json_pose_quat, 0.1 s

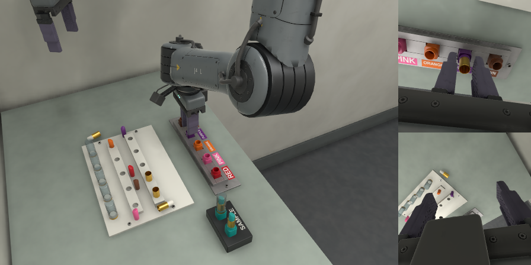R 534 22 265, 0 0 -100, 0 -100 0, 94. L 218 83 50, 0 0 -100, 52 -85 0, 26. Base. Camera 108 760 668, 9 -72 -69, -99 -11 -1
{"right": {"position": [0.534, 0.022, 0.265], "rotation": [0.000, 1.000, 0.000, 0.000], "gripper": 0.094}, "left": {"position": [0.218, 0.083, 0.050], "rotation": [0.002, 0.962, 0.272, 0.000], "gripper": 0.026}, "base": [0.000, 0.000, 0.000]}

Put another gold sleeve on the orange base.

{"right": {"position": [0.534, 0.022, 0.264]}, "left": {"position": [0.218, 0.083, 0.062]}}
